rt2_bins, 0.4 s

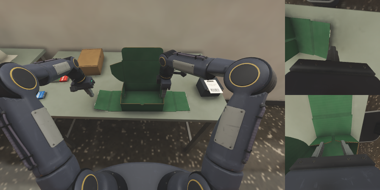R 541 -119 890, 1 0 -100, -100 0 -1, 57. L 540 313 858, 0 -19 -98, 0 98 -19, 0. Base. Head 0 50. Camera 49 1 1441, 64 0 -77, 0 -100 0

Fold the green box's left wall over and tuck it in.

0 128 128 128 128 128 128 120 128 122 99 126 128 128 253 128 128 128 128 128
